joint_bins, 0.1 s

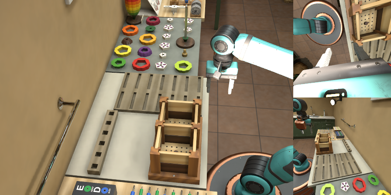R joints 44 -36 117 0 99 70, 222 -154 1055, 0 0 -100, 91 -41 0, 70. Camera 723 760 1928, -17 -73 -66, -96 27 -5

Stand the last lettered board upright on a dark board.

done
